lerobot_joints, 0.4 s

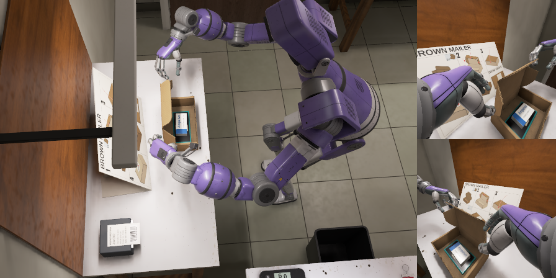R joints 73 27 -10 96 69 -85 16, 579 -123 202, -11 57 -82, 92 37 13, 33, tips 15 23 125, 21 71 125, 4 71 125, -12 72 122. L joints 79 36 -24 80 85 -72 3, 616 153 172, -13 -59 -80, -90 41 -15, 39, tips 15 -20 124, 24 -74 125, 6 -75 125, -10 -40 66. Torso joints 382. Base. Camera 554 836 1614, -6 -43 -90, -100 8 3
{"right_j1.pos": 73.0, "right_j2.pos": 27.3, "right_j3.pos": -10.4, "right_j4.pos": 96.5, "right_j5.pos": 69.0, "right_j6.pos": -85.3, "right_j7.pos": 15.9, "right_grip.pos": 34, "right_thumb_x.pos": 15.0, "right_thumb_y.pos": 22.9, "right_thumb_z.pos": 124.6, "right_index_x.pos": 21.3, "right_index_y.pos": 70.7, "right_index_z.pos": 125.5, "right_middle_x.pos": 3.9, "right_middle_y.pos": 70.9, "right_middle_z.pos": 125.4, "right_ring_x.pos": -12.4, "right_ring_y.pos": 71.9, "right_ring_z.pos": 121.6, "left_j1.pos": 79.3, "left_j2.pos": 36.2, "left_j3.pos": -24.1, "left_j4.pos": 80.0, "left_j5.pos": 85.2, "left_j6.pos": -72.3, "left_j7.pos": 3.1, "left_grip.pos": 41, "left_thumb_x.pos": 15.2, "left_thumb_y.pos": -19.8, "left_thumb_z.pos": 124.3, "left_index_x.pos": 24.2, "left_index_y.pos": -73.9, "left_index_z.pos": 125.5, "left_middle_x.pos": 5.9, "left_middle_y.pos": -74.5, "left_middle_z.pos": 125.0, "left_ring_x.pos": -10.1, "left_ring_y.pos": -39.8, "left_ring_z.pos": 65.9, "t1.pos": 381.9, "forward.pos": 0.0, "left.pos": 0.0, "turn_left.pos": 0.0}

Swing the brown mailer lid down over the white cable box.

{"right_j1.pos": 76.0, "right_j2.pos": 25.1, "right_j3.pos": -11.2, "right_j4.pos": 81.7, "right_j5.pos": 71.6, "right_j6.pos": -82.2, "right_j7.pos": 3.6, "right_grip.pos": 40, "right_thumb_x.pos": 15.1, "right_thumb_y.pos": 19.9, "right_thumb_z.pos": 124.6, "right_index_x.pos": 21.2, "right_index_y.pos": 73.9, "right_index_z.pos": 125.5, "right_middle_x.pos": 3.9, "right_middle_y.pos": 73.9, "right_middle_z.pos": 125.4, "right_ring_x.pos": -12.4, "right_ring_y.pos": 74.2, "right_ring_z.pos": 121.6, "left_j1.pos": 79.3, "left_j2.pos": 36.2, "left_j3.pos": -24.1, "left_j4.pos": 80.1, "left_j5.pos": 85.2, "left_j6.pos": -72.3, "left_j7.pos": 3.1, "left_grip.pos": 41, "left_thumb_x.pos": 15.3, "left_thumb_y.pos": -19.6, "left_thumb_z.pos": 124.3, "left_index_x.pos": 24.2, "left_index_y.pos": -73.8, "left_index_z.pos": 125.5, "left_middle_x.pos": 6.0, "left_middle_y.pos": -74.3, "left_middle_z.pos": 125.0, "left_ring_x.pos": -10.1, "left_ring_y.pos": -40.1, "left_ring_z.pos": 65.4, "t1.pos": 382.0, "forward.pos": 0.0, "left.pos": 0.0, "turn_left.pos": 0.0}
